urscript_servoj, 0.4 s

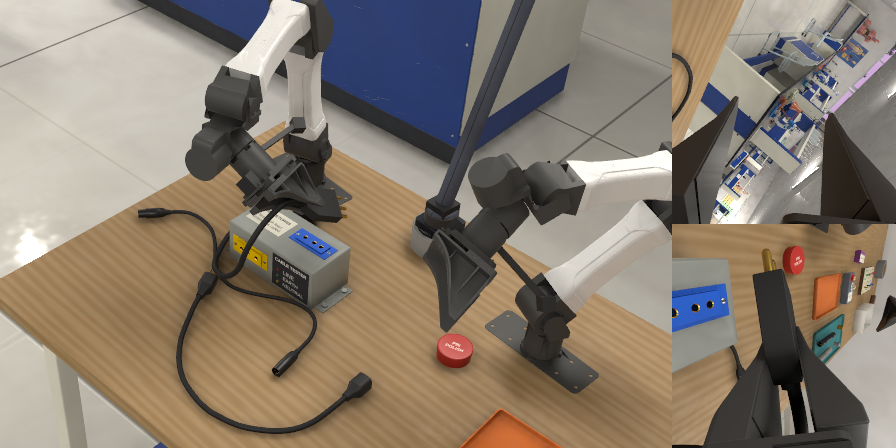R joints 23 8 97 70 35 2, 262 -60 187, -28 77 -58, -26 52 82, 18. L joints 23 -49 136 30 114 -56, 323 300 236, 91 6 -40, 35 40 85, 69. Camera 1180 922 1234, -55 -55 -63, -74 67 6
servoj([0.4094, 0.1403, 1.6916, 1.2165, 0.6158, 0.0423]) # right
rq_move(193) # right
servoj([0.3987, -0.8636, 2.3712, 0.5160, 1.9890, -0.9851]) # left
rq_move(20) # left

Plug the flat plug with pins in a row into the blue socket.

servoj([0.3992, 0.0543, 1.7181, 1.2391, 0.6511, -0.2268]) # right
rq_move(227) # right
servoj([0.2051, -0.7556, 2.2593, 0.6500, 1.8179, -0.7824]) # left
